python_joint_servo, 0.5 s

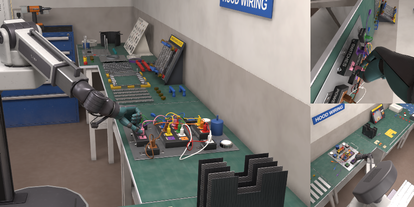R joints 53 70 87 63 -67 -166, 546 -383 66, 72 -31 -62, 38 93 -4, 0, tips 18 38 122, 16 61 122, 7 33 72, -8 29 64, -17 31 57. Torso joints 698. Base. Camera 382 -1828 678, 14 93 -33, 99 -15 0
arm.servo_j([0.924, 1.226, 0.087, 1.106, -1.161, -2.892])
arm.gripper.move(0.000)
arm.move_thumb(0.018, 0.038, 0.122)
arm.move_index(0.016, 0.061, 0.122)
arm.move_middle(0.007, 0.033, 0.072)
arm.move_ring(-0.008, 0.029, 0.064)
arm.move_little(-0.017, 0.031, 0.057)
torso.move(0.698)
base.move(0.000, 0.000, 0.000)

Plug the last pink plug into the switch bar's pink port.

arm.servo_j([0.918, 1.217, 0.089, 1.110, -1.152, -2.897])
arm.gripper.move(0.001)
arm.move_thumb(0.018, 0.044, 0.120)
arm.move_index(0.016, 0.056, 0.121)
arm.move_middle(0.007, 0.033, 0.071)
arm.move_ring(-0.009, 0.029, 0.064)
arm.move_little(-0.017, 0.031, 0.058)
